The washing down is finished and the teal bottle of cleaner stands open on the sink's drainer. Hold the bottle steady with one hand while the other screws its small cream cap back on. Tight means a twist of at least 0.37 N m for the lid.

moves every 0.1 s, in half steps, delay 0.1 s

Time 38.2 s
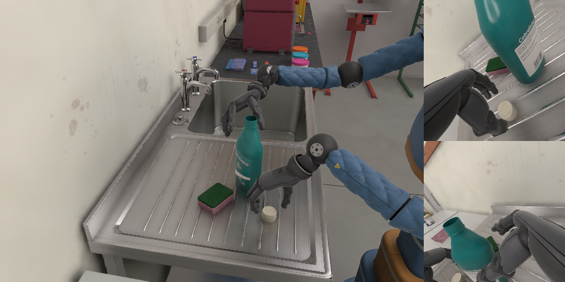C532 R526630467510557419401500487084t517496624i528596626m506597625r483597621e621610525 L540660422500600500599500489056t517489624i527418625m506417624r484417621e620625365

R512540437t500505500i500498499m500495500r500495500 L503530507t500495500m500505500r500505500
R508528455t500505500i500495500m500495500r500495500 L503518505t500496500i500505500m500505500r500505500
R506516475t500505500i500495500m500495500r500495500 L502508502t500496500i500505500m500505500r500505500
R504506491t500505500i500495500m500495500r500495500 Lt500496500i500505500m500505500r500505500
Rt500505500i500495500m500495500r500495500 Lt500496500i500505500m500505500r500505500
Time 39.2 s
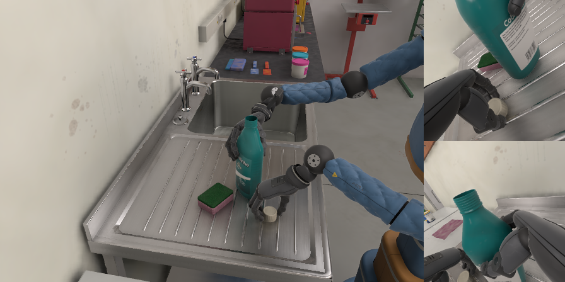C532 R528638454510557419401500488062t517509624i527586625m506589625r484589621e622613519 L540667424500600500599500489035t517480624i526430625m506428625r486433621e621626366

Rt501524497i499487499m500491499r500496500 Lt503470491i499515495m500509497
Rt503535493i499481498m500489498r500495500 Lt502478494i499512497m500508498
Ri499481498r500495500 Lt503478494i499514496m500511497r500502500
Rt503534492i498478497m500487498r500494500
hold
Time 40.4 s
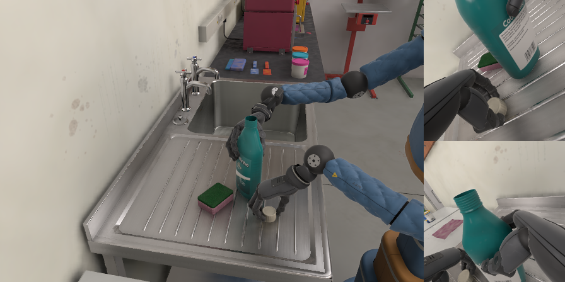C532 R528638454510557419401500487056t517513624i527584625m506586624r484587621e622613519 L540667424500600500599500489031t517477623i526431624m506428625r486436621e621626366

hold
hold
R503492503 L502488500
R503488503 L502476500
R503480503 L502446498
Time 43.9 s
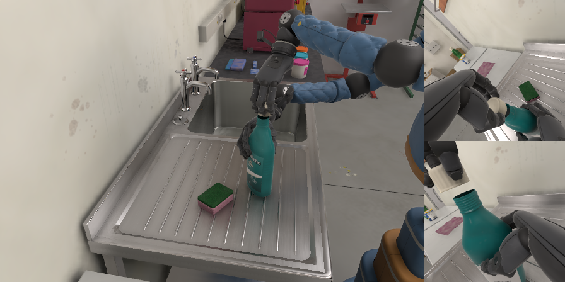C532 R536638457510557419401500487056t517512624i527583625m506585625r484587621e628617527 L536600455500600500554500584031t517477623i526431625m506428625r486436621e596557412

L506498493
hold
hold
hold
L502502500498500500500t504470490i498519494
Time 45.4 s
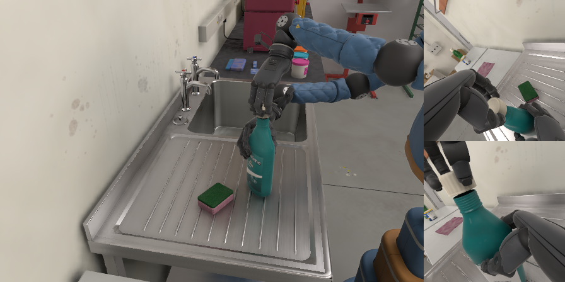C532 R536638457510557419401500487056t517512624i527583625m506585625r484587621e628617527 L535602456501600498554501584031t517477623i525431625m506429624r486436621e598558416

L505502495
L505504495
L505506497
L505506497
L505508497
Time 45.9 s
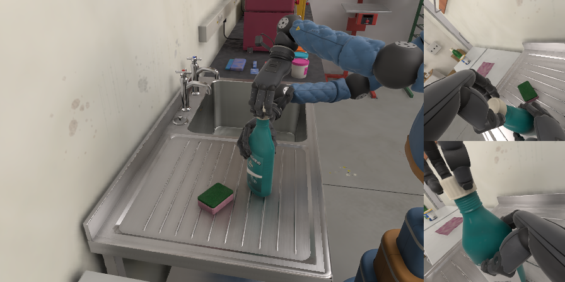C532 R536638457510557419401500487056t517512624i527583625m506585625r484587621e628617527 L535604456500600499554501584031t517477623i525431625m506429624r486436621e597560415

L503508497
L503508497
L505508497
Rt503534492i499480497m500489498r499495500 L505508497
L503506497
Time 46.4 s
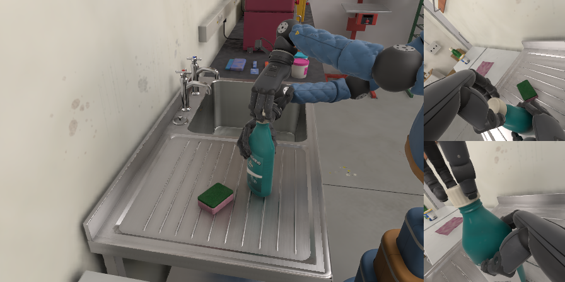C532 R536638457510557419401500487056t517512624i527583625m506585625r484587621e628617527 L535607456500600499554501584031t517478623i525431625m506429624r486436621e597561414

L502504498t503475493i499515496m500511497
L504504499
L505502497
hold
hold
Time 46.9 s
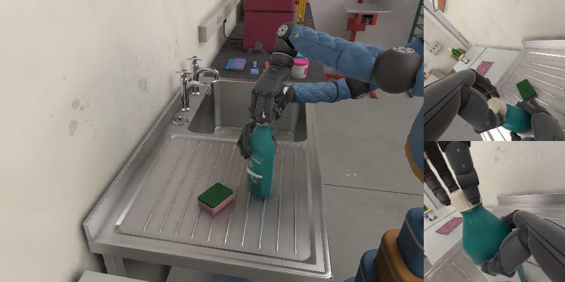C532 R536638457510557419401500487056t517512624i527583625m506585625r484586621e628617527 L535608456499600499554501584031t517477623i525431625m506429625r486436621e597562415

hold
L504502499500518500500
L504502499500538498500
L503502497500558498500
L503502497500576498500e473496408
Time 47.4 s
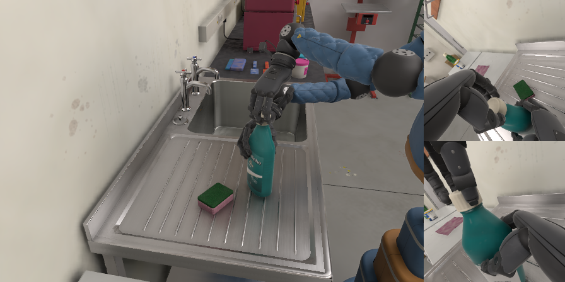C532 R536638457510557419401500487056t517512624i527583625m506585625r484586621e628617526 L535608456500600499569501573031t517477623i525431625m506429625r486436621e593562405

L504502499500590498500
L506502499500600498500
L506502499500606498500e489504399
L505502497500608498500
L505502497500604498500e499510428
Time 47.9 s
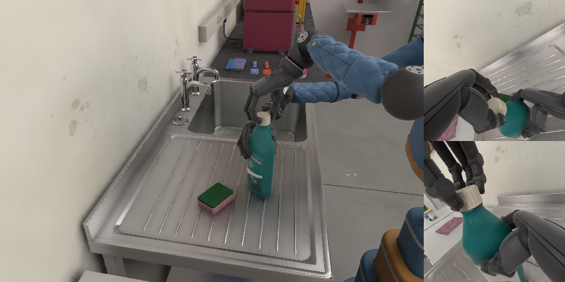C532 R536638456510557419401500488056t517512624i527583625m506585625r484586621e628617526 L536608456500600498598500482031t517478623i525431625m506429625r486436621e589562378

Rt502535491i499481497r499496500 L505502497500594500500
L504502499500586500500e503512468
L502502498500580498500
L503502497500576498500
L503502497500574500500
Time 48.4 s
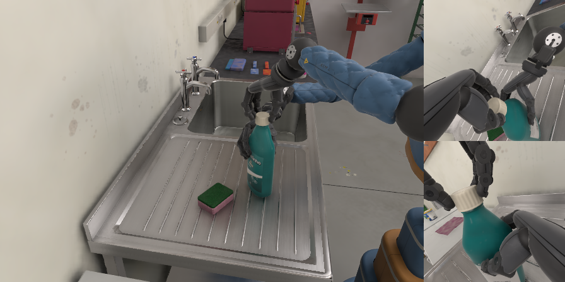C532 R536638456511557419401501488055t517512624i527583625m506585625r484586621e628617526 L536608456500600498561499421031t517478623i525431625m506429625r486436621e590565370

L502500498500576500500
L502500498500578498500
L502502498500574498500t501483497i499510498m500507498
L504502499500562500500t500496500i500502500m500502500
L505500497500546500500t500501500i500499500m500499500r500499500
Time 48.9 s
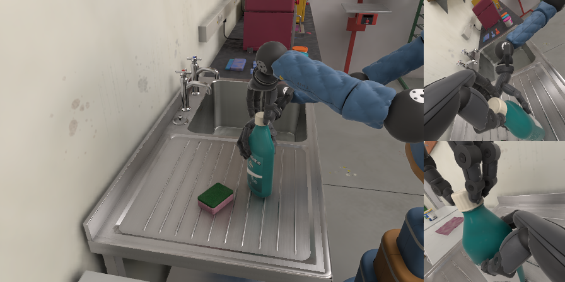C532 R536638456511557419401501488055t517512624i527583625m506585625r484586621e628617526 L536608455500600499498499400032t517479624i525431625m506429625r486436621e589568384

L505500497498524500500i500498500m500498500r500498500
Rt501534492i499480497r499496500 L504502499t500501500i500498500m500498500r500497500
Ri499480497r499496500 Lt500502500i500498500m500497500r500497500
Ri499481497r499496500 L502498498500488500500t500506500i501493500m500494500r499491500
Ri499481497r499496500 L502496500500462502500i501492500m500495500r499489500
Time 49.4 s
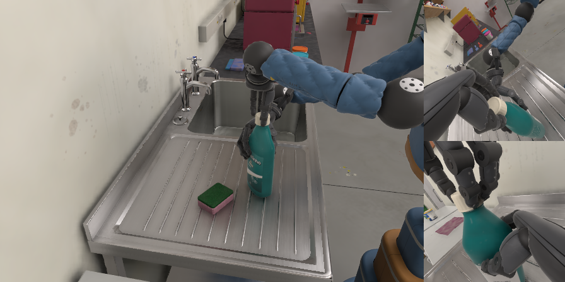C532 R536638456511557419401501487055t517512624i527583625m506585625r484586621e628617526 L536609455500600498483498401038t518482624i526428625m506425625r486433621e590568387

Ri499481497r499496500 L504498499500440502500t499502500i500495500m500498500e497502428
Ri499481498r499496500 L504498499502430500500i500499500
Ri499481498r499496500 L504496501502428500500i500501500
Ri499481498r499496500 L503494503502426500500
Rt503534492i499481497r499496500 L503496503502426500500
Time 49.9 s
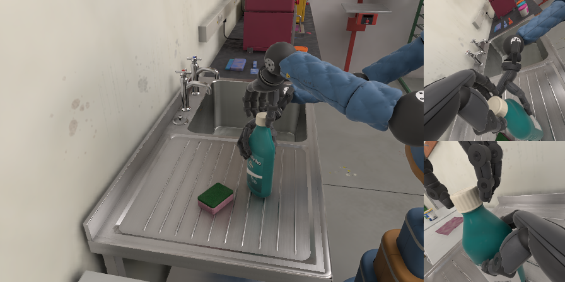C532 R536638456511557419401500487055t516512624i527583625m506585625r484587621e628617527 L536609455500600498541498409046t517485624i526422625m506422625r485422621e590566371

Ri499481497r499496500 L502496502502426502500
Ri499481497r499496500 L502498502500424500500
Ri499481497r499496500 L502498502500420500500
Ri499481497r499496500 L502498502502414502500
Ri499481498r499496500 L500496500502406502500
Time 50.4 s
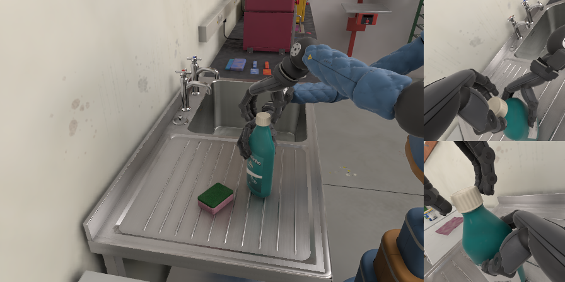C532 R536638456510557419401500487055t516512624i527583624m506585625r484587621e628617527 L536609456500600498594500467046t517485624i526422625m506422625r485422621e589561375

Ri499481498r499496500 L502498500502398500500
Ri499481498r499496500 L500496500500394500500
Ri499481497r499496500 L500498500500392500500t500499500i500501500m500501500r500501500e514500614
Ri499481497r499496500 L504498501500402502500t500495500i499505500m500505500r500505500
Ri499481497r499496500 L504498499500420502500i499506500m500505500
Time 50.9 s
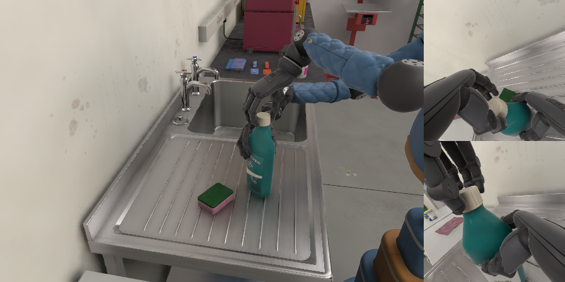C532 R536638456510557419401500487055t516512624i527583625m506585625r484587621e628618527 L535609455500600499586501551045t517484624i526423625m506423625r485423621e592560400

Ri500481497r499496500 L502498498500430500500t500495500i499506500m500505500r500505500
Ri500481497r499496500 L503498497500444500500t500500499i499506500m500506500r500505500
Ri500481498r499496500 L507498497500462500500i499506500m500503500r500505500
Ri500481498r499496500 L505498497500480500500t500501500i499506500m500500499r500505500
Ri500481498r499496500 Lt500494500i500503499m500502499r501506500
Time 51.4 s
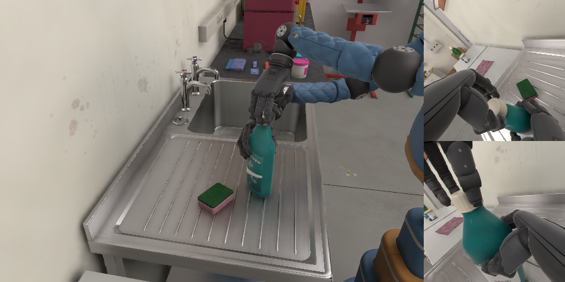C532 R536638457510557419401500487056t516512623i527583625m506585625r484587621e628617527 L535608455500600499548501588036t517483623i525432625m506429625r486432621e599562418

Ri500481498r499496500 Lt501483498i499507498m500505499
Ri500481497r499496500 L505498497500504500500t502479496i499509497m500506499
Rt504534492i500481497r499496500 L504498499500516500500i499510497m500506498
Ri500481497r499496500 L502498498500536500500t502481496i499512497m500509498r500502500e475494445
Ri500481498r499496500 L505498497500552500500
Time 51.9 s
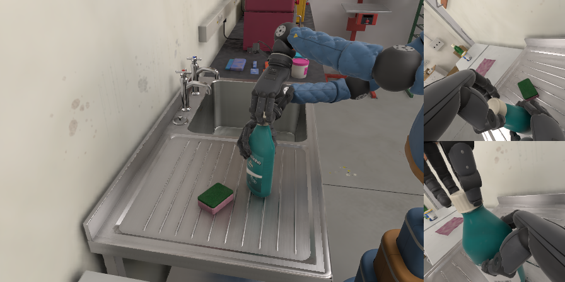C532 R536638457510557419401500487055t516512624i527583624m506585625r484587621e628617527 L535609456500600499555501583032t516479624i525432625m506429625r486437621e596561412

Ri500481498r499496500 L505498497500564500500t502480495i499513496
Ri500481498r499496500 L504498499500582498500t502477494i499514496m500510497
Ri500481497r499496500 L504498499500596498500t503473492i499516495m500511496e477496399
Ri500480497r499496500e497496495 L506498499500604498500
Ri500480497r498496500 L506498499500606498500
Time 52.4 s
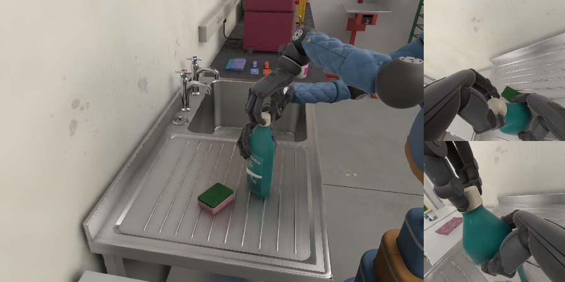C532 R536638456510557419401500488056t517512624i527583625m506585625r484587621e628618527 L535609456500600498597501524032t516479623i525432625m506429625r486438621e590559386

Ri500481498r498496500 L505498497500604498500t503474493
Ri500481498r498496500 L505498497500594498500
Ri500481498r498496500 L503498497500570498500
Ri500481497r498496500 L502498498502544500500
Ri500481497r498496500 L502498498502522500500
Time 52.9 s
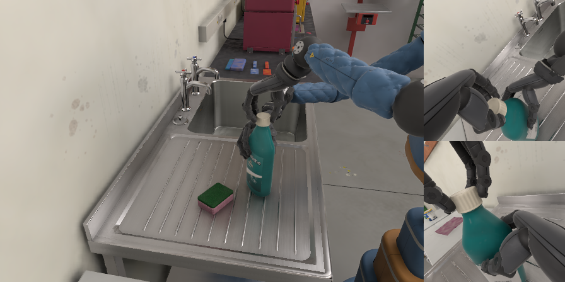C532 R536638457510558419401500488056t517512624i527583625m506585625r484587621e628617527 L536609456499600498584499445032t516479624i525432625m506429625r486438621e590563371

Ri500481497r498496500
Ri500481498r498496500
Ri500481498r498495500
Ri500481498r498495500
Ri500480497r498496500
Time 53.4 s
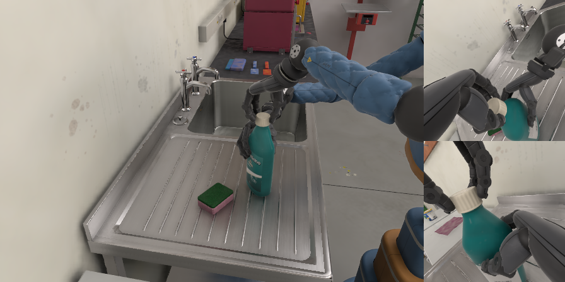C532 R536638457510558419401500488056t517512624i527583625m506585625r484587621e628617527 L536609456499600499580500440032t516479624i525432625m506429625r486438621e590563370

Ri500480497r498496500
Ri500481497r498496500 L500498500
Ri500481497r498496500
Ri500481497r498495500
Ri500481498r498496500
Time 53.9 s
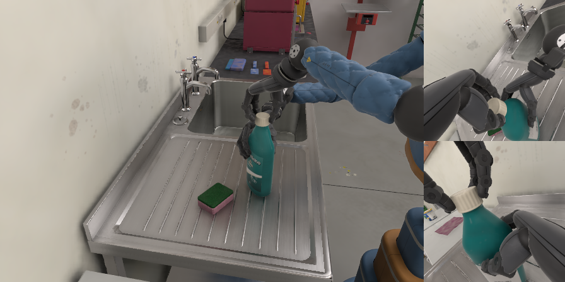C532 R536638457511558419401501487056t517512624i527583624m506585625r484587621e628617527 L536609456500600499580500440032t516479624i525432625m506429625r486438621e590563371

Ri500481498r498496500 Lt503473492i499517495
Ri500481498r498496500 L502498498500506500500t505462486i498523492m500515495e499496504
Ri500480497r498496500 L502498498500516500500t505460484i498524491m500516494
Ri500480497r498496500 L502498498500526500500
Ri500480497r498496500 L502498498500534500500t504464487i498522493m500515495
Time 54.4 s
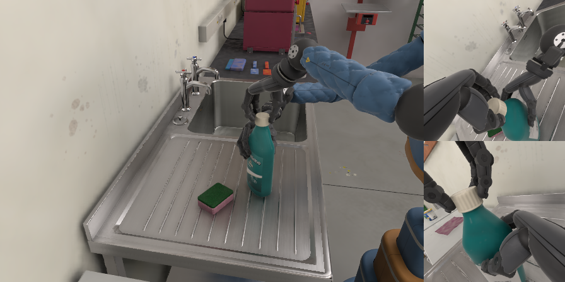C532 R536638457511558419401501488056t517512624i527584625m506585625r484587621e628617526 L536609456500600499575500434031t516478623i525433625m506429625r486438621e590563370

Ri500480498r498496500 L502498498500538500500t505461485i498524491m500516494
Ri500480498r498496500 L502498500500538500500t505460484
Rt502534492i500480497r498496500 L502498500500538500500
Ri500480497r498496500 L504498501500538500500
Ri500480497r498496500 L502498500500538500500
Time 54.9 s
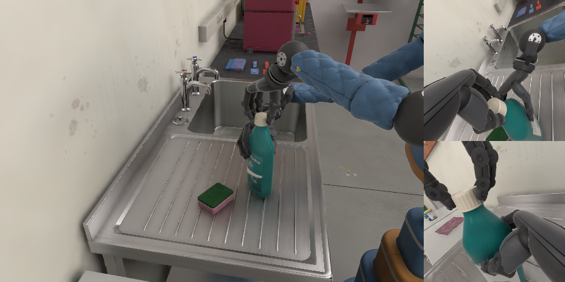C532 R536638457511557419401501488056t517512624i527584625m506585625r484587621e628617526 L536609456499600499545499411031t516478623i525433625m506429625r486438621e590567371

Ri500480497r498496500 L502498500500538500500
Ri500480497r498496500 L502498500500538500500
Ri500480497r498496500 L504498501500538500500
Ri500480498r498496500 L504498501500534500500
Ri500480498r498496500 L504498501500528500500
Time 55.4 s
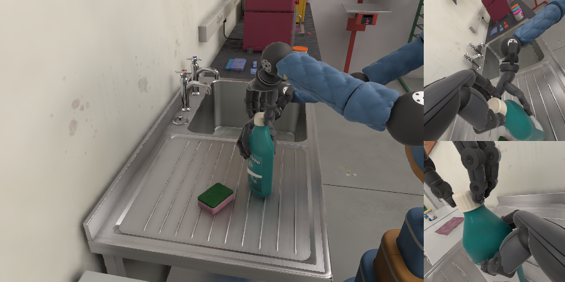C532 R536638457510557419401501488055t518512624i527584624m506585625r484586621e628617526 L536609456499600499515499401030t519478623i525432625m506430625r486438621e589569378

Rt501534492i500480498r498496500 L504500501500520500500
Ri500480498r498496500
Ri500480498r498496500 Lt499461485
Ri500480498r498496500
Ri500480498r498496500
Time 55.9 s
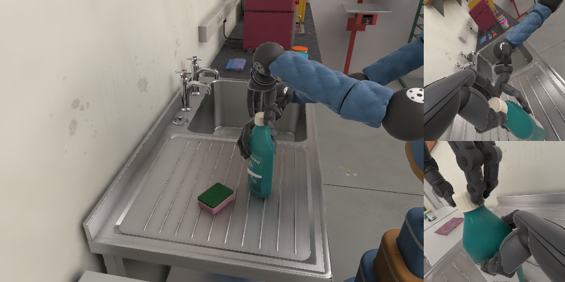C532 R536638456510557419401500488056t518512624i527584625m506585625r484586621e628617526 L536609456499600499505499400030t521478623i525432625m506431625r486438621e589569380

Rt500534492i500480498r498496500 L504498501500506500500t497461484
Ri500480498r498496500 L504498501500510500500
Ri500480498r498496500 L504498501500512500500
Ri500480498r498496500 L504498499500514500500
Ri500480498r498496500 Lt496462485
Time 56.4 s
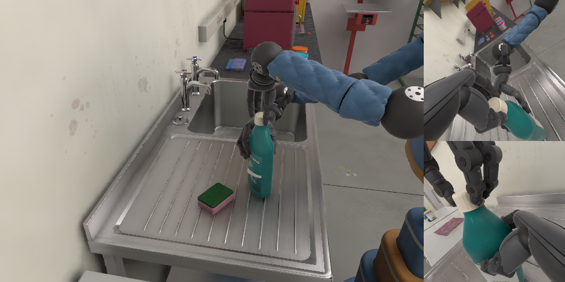C532 R536638456509557419401500489055t518512624i527584625m506585625r484586621e628617527 L536609456500600498500498400030t522478623i525432625m506431625r486438621e589569383

Ri500480498r498496500
Rt499534492i500480498r498496500
Ri500480498r498496500 Lt494462485
Ri500480498r498496499 Lt498466488i498522492m500513495
Ri500480498r498496499 Lt496484496i499510497m500506498
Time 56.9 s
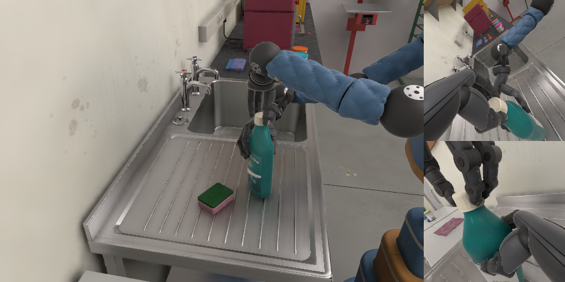C532 R536638456509557419401500489055t518512624i527584625m506585624r484586621e628617527 L536609456500600498498498400030t521477623i525432625m506431625r486438621e589569383

Ri500480498r498496500 Lt500501500i500499500m500499500
Ri500481498r498496500 Lr500499500
Rt499534492i500480498r498495500 L504498501500504500500t499501500i500498500m500498500r500498500
Ri500480497r498496500 Lt499501500i500498500m500498500r500497500
Ri500481497r498496500 Lt499503500i500496500m500496500r500495500
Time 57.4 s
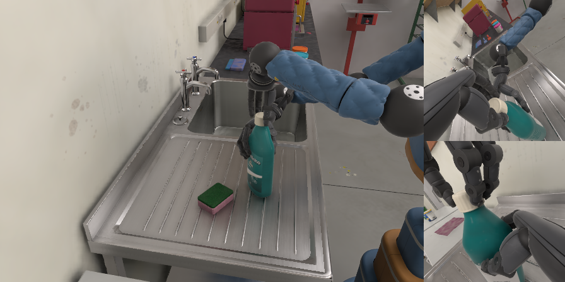C532 R536638456510557419401501488055t517512624i527583625m506585625r484586621e628617526 L536609456500600498496498400034t523480624i526430625m506429625r486437621e589569384

Ri500481497r498496500 L502498498t496508500i501491500m500491500r499489500
Ri500481498r498496500 Lt494508500m500493500r499489500
Ri500481498r498495500 Lt495504500m500496500r499489500
Ri500482498r498495500 Lt497500500
Rt502534492i500481498r498495500 Lt499498500
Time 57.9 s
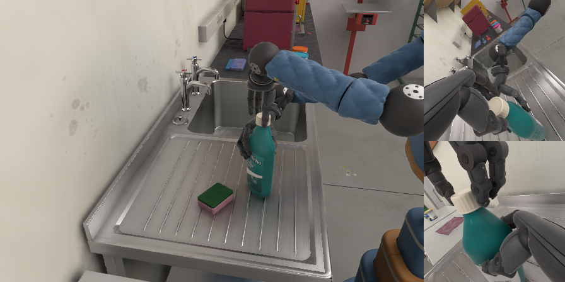C532 R536638456511557419401501487055t515512623i527583625m506585625r484587621e628617526 L536609456500600498496498400051t517488624i526421625m506421625r485422621e590569384

R502500500t502531493i500483498m500490498r499496500 Lr500498500
Rt500514499i500492500m500496500r499498500 L504496499t500505500i501494500m500494500r499493500
Rt500499500i500501500m500501500r500501500 L504492499t500508500i501492500m500492500r499492500
R503500503 L502478500
Rt500499500i500501500m500501500r500502500 L504462501
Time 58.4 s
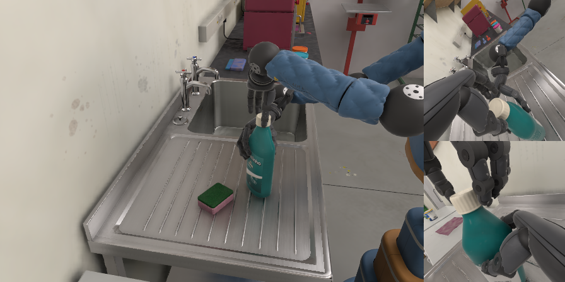C532 R536638456510557419401500487059t516510624i527585625m506587625r484588621e628617526 L536608456500600498496498400061t517492624i527414625m506414625r484414621e589568384

Rt500499500i500501500m500502500r500502500 L507448497t500501500
Rt500497500i500503500m500503500r500504500 L506440491e500462500
R503496503t500490500i501509500m500510500r499509500 L512448472
R503492505t501487500i501515500m500513500r499511500 L521464451
R500480518t501485499i501515499m500515500r499511500 L527480432
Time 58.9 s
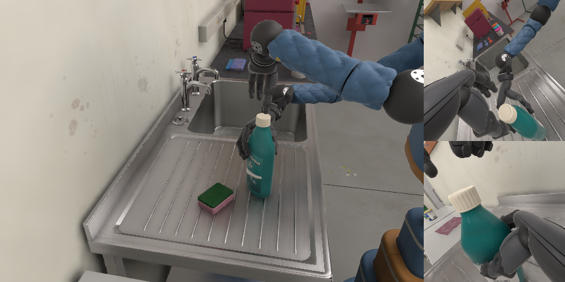C532 R536638457510557419401500487080t516500624i528596625m506597625r483597621e628617527 L538595450499600498496498400065t517494624i527413625m506413625r484413621e589561377

R498468536t501486498i501510498r499507500 L532492417
R494456556r499506500 L533498415
R493448568t500496499 L531498421
R493448570 L525498442
R495454562 L518496465
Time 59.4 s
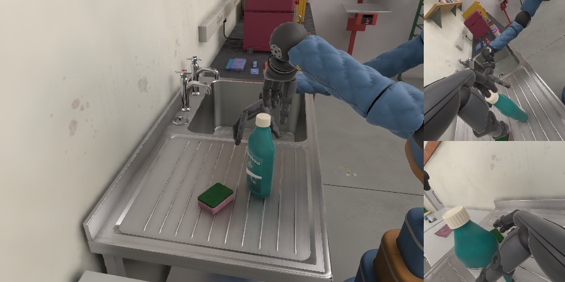C532 R534629470510558419401500488096t517487622i529606623m506607625r482607621e628613535 L545594431499600499496499400065t517494624i527413625m506413625r484413621e593565354

R497466544 L510498484
R500480527
R502490511 L504498499
hold
hold
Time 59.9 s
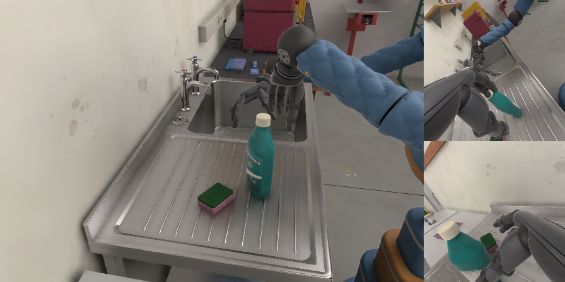C532 R533623479510557419401500487096t517487622i529606623m506607625r482607621e627610538 L546594428500600498496498400065t517494624i527413625m506413625r484413621e594565352

hold
hold
R502498498
L502496502
R502498498
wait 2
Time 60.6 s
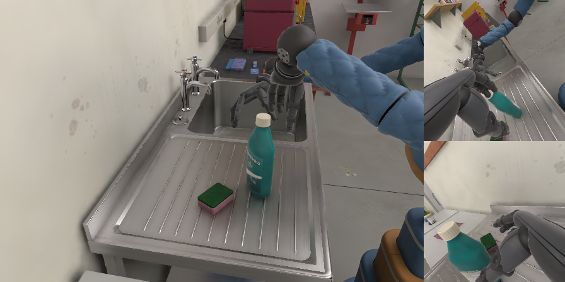C532 R533623479510557419401500487096t517487622i529606623m506607625r482607621e627610538 L546594428500600498496498400065t517494624i527413625m506413625r484413621e594565353

hold
hold
hold
hold
hold
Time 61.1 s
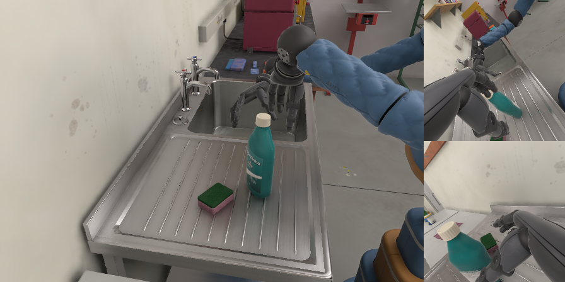C532 R533623479510557419401500487096t517487622i529606623m506607625r482607621e627610538 L546594428500600498496498400065t517494624i527413625m506413625r484413621e594565353

hold
hold
hold
hold
hold
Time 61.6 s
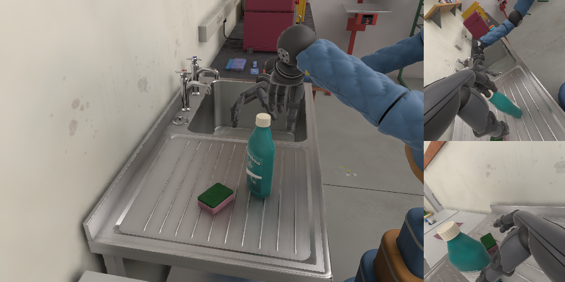C532 R533623479510557419401500487096t517487622i529606623m506607625r482607621e627610538 L546594428500600498496498400065t517494624i527413625m506413625r484413621e594565353

done
